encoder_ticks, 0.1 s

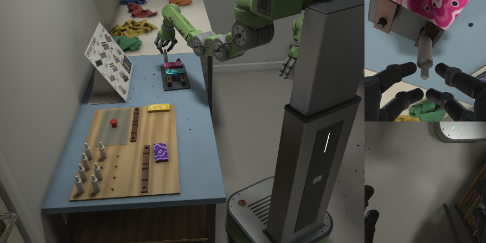R joints 24 -38 61 96 105 165 -9, 338 -311 22, 0 0 -100, 0 100 0, 126, tips 18 -74 147, 18 74 147, -18 74 147, -18 -74 147. L joints 3 52 11 46 148 100 62, 789 238 122, 43 4 -90, -10 99 0, 23, tips 18 20 147, 18 -19 147, -18 -9 143, -18 9 143. Torso joints 669. Base. Camera -830 936 887, 73 -35 -58, -47 -88 -5
2321,1613,2738,3138,3241,3925,1944,126,18,-74,147,18,74,147,-18,74,147,-18,-74,147,2080,2642,2172,2566,3731,3186,2756,23,18,20,147,18,-19,147,-18,-9,143,-18,9,143,669,0,0,2048

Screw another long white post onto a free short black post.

2320,1612,2739,3139,3240,3926,1944,126,18,-74,147,18,74,147,-18,74,147,-18,-74,147,2095,2580,2241,2633,3678,3288,2716,36,18,26,147,18,-26,147,-18,-24,146,-18,24,146,669,0,0,2048
